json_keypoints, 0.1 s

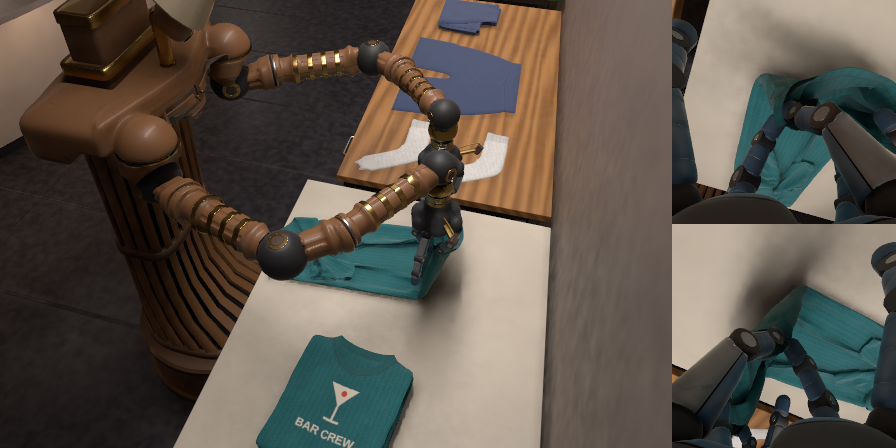R 802 -137 997, 8 0 -100, -96 28 -8, 0, tips 0 -7 180, 115 0 177, 0 11 177, -115 0 177. L 783 74 997, 8 0 -100, 95 -29 8, 0, tips 0 8 180, 115 0 177, 0 -10 177, -116 0 177. Base. Camera 814 -1178 2131, -18 67 -72, 96 26 0
{"right": {"points": [792.0, -137.6, 1116.3, 811.5, -140.1, 997.5, 792.4, -134.5, 996.0], "thumb": [0.0, -6.9, 179.8], "index": [115.5, 0.1, 176.6], "middle": [0.0, 11.5, 176.9], "ring": [-115.4, 0.0, 176.9]}, "left": {"points": [772.8, 74.0, 1116.4, 792.1, 71.5, 997.6, 773.0, 77.3, 996.0], "thumb": [0.0, 8.4, 180.0], "index": [115.1, 0.0, 176.9], "middle": [0.4, -10.4, 177.1], "ring": [-115.9, 0.1, 177.2]}, "base": [0.0, 0.0, 0.000]}

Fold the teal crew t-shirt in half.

{"right": {"points": [786.9, -138.8, 1121.8, 805.5, -141.0, 1002.9, 785.8, -135.2, 1001.5], "thumb": [0.0, 22.0, 159.1], "index": [115.1, 0.0, 176.8], "middle": [-0.1, -23.1, 151.0], "ring": [-115.0, 0.0, 177.0]}, "left": {"points": [768.1, 72.6, 1122.3, 786.2, 70.9, 1003.3, 767.1, 76.6, 1002.0], "thumb": [0.0, -20.6, 159.3], "index": [115.1, 0.0, 176.8], "middle": [0.5, 24.3, 150.9], "ring": [-115.6, 0.0, 177.4]}, "base": [0.0, 0.1, 0.000]}
